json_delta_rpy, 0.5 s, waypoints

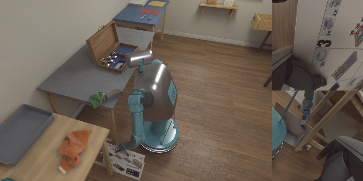R 289 -190 377, 9 24 -97, 33 91 26, 40, tips 15 9 125, 15 84 125, 7 44 74. L 342 359 210, 59 43 -68, -5 87 50, 0, tips 16 -38 124, 21 -49 125, 5 -50 124. Base. Camera -78 1039 1824, 22 -68 -69, -95 -32 1

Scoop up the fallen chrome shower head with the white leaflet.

{"right": {"position": {"x": 0.0, "y": -0.1, "z": 0.0}, "thumb": {"thumb_x": 0.1, "thumb_y": -0.1, "thumb_z": 0.0}, "index": {"index_x": 0.1, "index_y": 0.0, "index_z": 0.0}, "middle": {"middle_x": 0.1, "middle_y": 0.0, "middle_z": -0.3}}, "left": {"position": {"x": 41.1, "y": -5.6, "z": 0.0}, "rotation": {"roll": 0.0, "pitch": -0.2, "yaw": 0.0}, "thumb": {"thumb_x": 6.7, "thumb_y": -38.4, "thumb_z": -22.4}, "index": {"index_x": -3.0, "index_y": 25.0, "index_z": -14.0}, "middle": {"middle_x": 0.0, "middle_y": 15.0, "middle_z": -10.0}}}
